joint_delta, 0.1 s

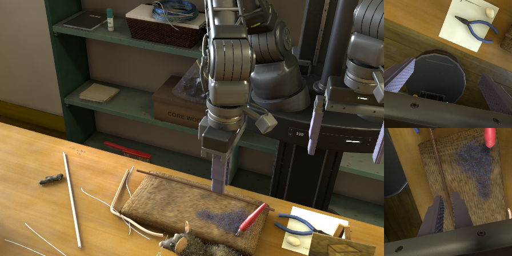R joints 13 23 17 95 -29 67 116, 525 -248 970, 0 0 -100, 98 -19 0, 16. L joints -48 29 -17 90 -9 73 35, 462 -22 1041, 0 0 -100, 0 -100 0, 110. Torso joints 539. Camera 1168 -187 1526, -82 -15 -56, -20 98 3

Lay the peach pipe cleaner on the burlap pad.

R506489485474514523527500
